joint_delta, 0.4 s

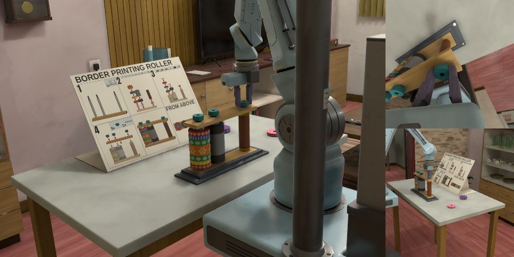R joints 7 18 -27 123 0 48 142, 397 -195 175, 0 0 -100, -29 -96 0, 27. Torso joints 498. Base. Camera -436 779 489, 71 -64 -30, -68 -73 -5

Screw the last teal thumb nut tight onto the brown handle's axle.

R439503427511532502732492 B500500500
